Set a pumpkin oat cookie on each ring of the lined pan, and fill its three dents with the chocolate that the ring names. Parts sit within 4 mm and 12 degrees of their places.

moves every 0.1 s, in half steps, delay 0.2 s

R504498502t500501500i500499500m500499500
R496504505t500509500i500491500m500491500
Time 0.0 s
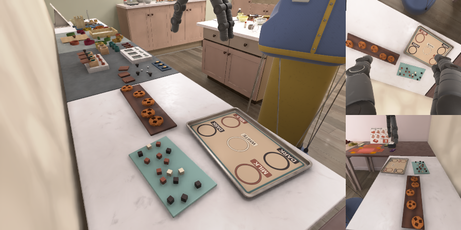C535 R519528400500600500575500434153t500408677i515590678m485590678e498414504

R486514514t500512500i500488500m500488500
R470530525t500511499i500489499m500489499
R458542535t500508499i500490499m500490499
R449550540t500506500i500489500m500489500e474536537
R445556544t500506500i500488500m500488500e475536540
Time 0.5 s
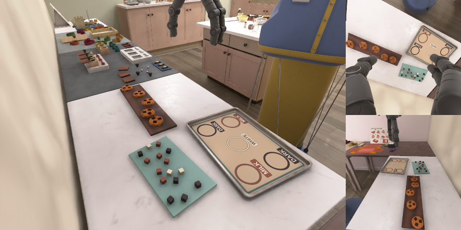C535 R514532403500600500575500434133t500421677i515577678m485577678e496416507

R442558546t500506500i500488500m500488500
R442558546t500507500i500488500m500488500
R440558547t500508500i500488500m500488500
R441558545t500509500i500488500m500488500e467564545
R441558545t500509500i500488500m500488500e465574544
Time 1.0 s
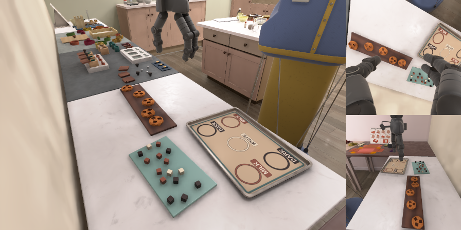C535 R496549416501600500575500434102t500433677i515557678m485557678e487429519

R440558547t500509500i500488500m500488500e471566544
R440558547t500509500i500489500m500489500e480552544
R442558546t500510500i500495500m500495500e484546539
R443556544t500510500i500496500m500496500e480564544
R441556545t500512500e479572545
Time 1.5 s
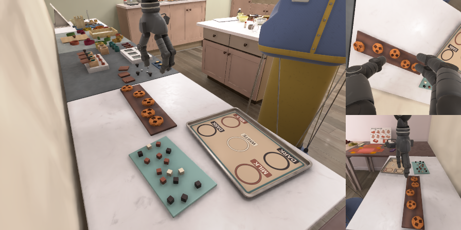C535 R480566428501600500575499434072t500447677i515541678m485541678e481444530

R440560547t500502500i500497500m500497500
R440558547t500511498i500490498m500490498
R446552543499498502500t500502500i500498500m500498500e490552535
R452546537t500513498i500493499m500493499e490558535
R462536530t500500501i500505501m500505501e492546525
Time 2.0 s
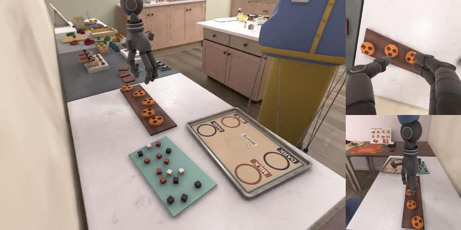C535 R464581439501600500575499434052t500460676i515534677m485534677e477459540

R474524522
R487510510t500496501
R498502504
hold
hold
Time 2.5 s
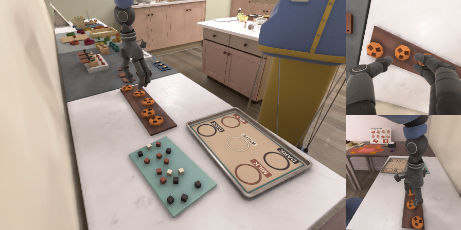C535 R457588444500600500575500434056t500460677i515538678m485538678e476465544

hold
hold
R504496502
R506494500
hold
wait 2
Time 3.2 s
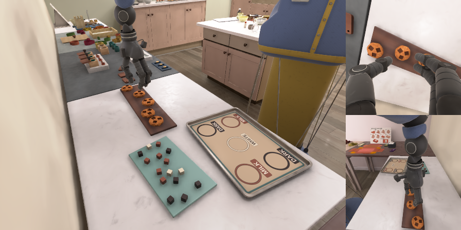C535 R457587444500600500575500434056t500460677i515538678m485538678e476465545

R501508503
R501520507
R501528509
R501528507
R501526503
R502524501e495528502
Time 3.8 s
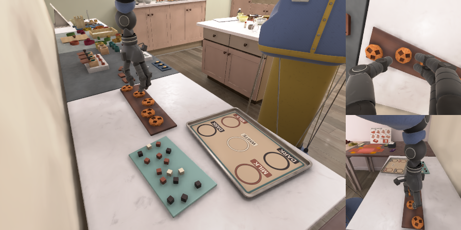C535 R457593445500600500575500434056t500460677i515538678m485538678e475468545

R502520501e495530502
R502514501e496528505
R503506499
R503500499
hold
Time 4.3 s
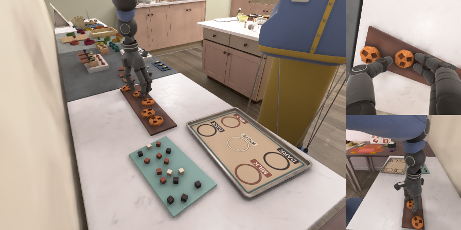C535 R457598446500600500575500434056t500460677i515538678m485538678e474473545

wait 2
R502500501
R502502501
R504504500
R504502500
R503502499
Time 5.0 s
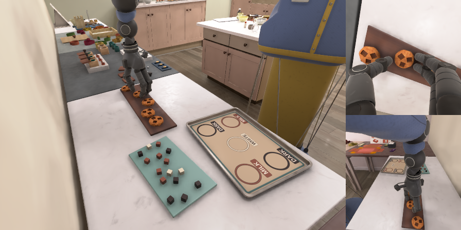C535 R457599446500600500575500434056t500460677i515538678m485538678e474474545

R502500501
R502500501
R502496501
hold
hold
hold
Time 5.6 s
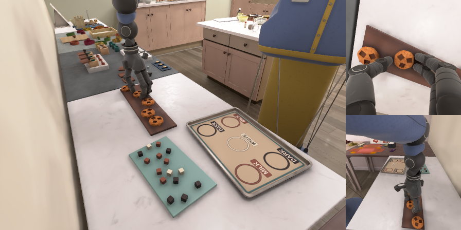C535 R457600446500600500575500434056t500460677i515538678m485538678e474474545

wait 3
Rt500504500i500496500m500496500
Rt500505500i500495500m500495500
Rt500505500i500495500m500495500
Rt500505500i500495500m500495500
Rt500501500i500495500m500495500
Rt500501500i500499500m500499500
Rt500505499i500498499m500498499
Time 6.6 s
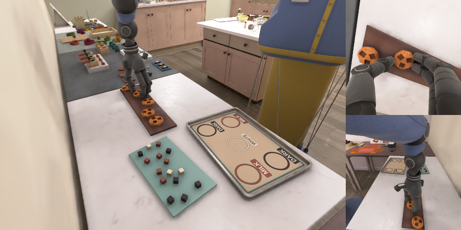C535 R457600446500600500575500434046t500465677i515533678m485532678e474474545

Rt500508498i500496499m500496499
Rt500509498i500494499m500495499
Rm500494499
Rt500508498i500493499m500493499
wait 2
R504486500
R504476500
R505460498500498500500
R512454492500496500500
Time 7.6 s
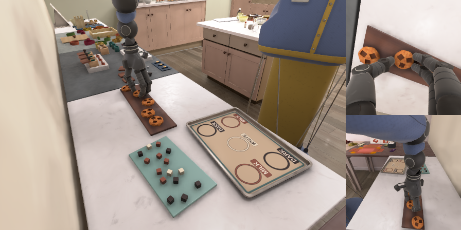C535 R457598445500600500575500434044t500466677i515532678m485532678e474473545

R531456472500492500500
R553466450500490500500e496478457
R569480433502490501500e493476439
R575492427502488501500e492484425
R579498424500488500500e493492423
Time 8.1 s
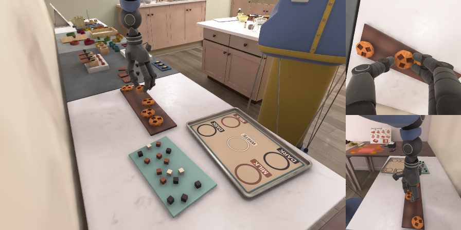C535 R466589436500600500580500439044t500466677i515532678m485532678e474468538

R580498427498488499500e495494422
R580496427498490499500e497492423
R580496427500490500500e499492419
R581496425501488498500e501496414
R579496424499488497500e505494414
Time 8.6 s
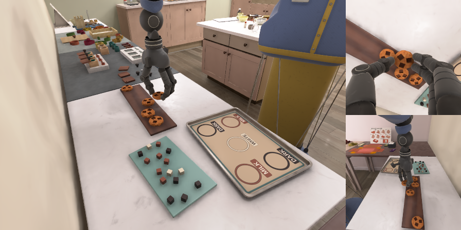C535 R486590417499600500585501448044t500466677i515532678m485532678e474464517

R579498424498488499500
R578498426500488500500
R578496426500488500500
R578496426498490499500e517498412
R578498426498490499500e519500413
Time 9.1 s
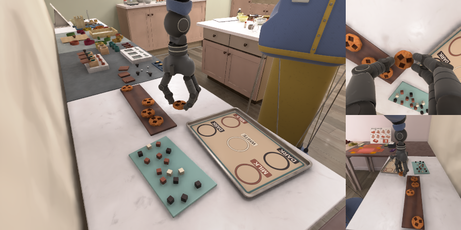C535 R507589398499600501590501457044t500466677i515532678m485532678e477463492

R575502427498490499500e524500410
R564514438500488500500e519514421
R551524454500488500500e514520439
R530530475498490499500e506526466
R513528490498494499500e499522487
